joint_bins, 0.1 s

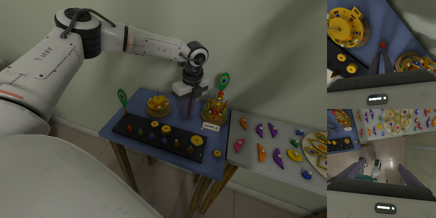R joints 155 25 -126 81 -35 102 -138, 404 -175 362, 0 0 -100, 0 -100 0, 128. L joints 103 38 -115 83 -78 74 -71, 536 247 1, 1 0 -100, 93 -36 0, 15. Torso joints 216. Base. Head 38 43. Camera 135 52 438, 58 46 -68, 62 -78 0

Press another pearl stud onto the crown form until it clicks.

128 128 128 128 128 128 128 255 128 128 128 128 128 128 128 1 128 128 128 128 128 128
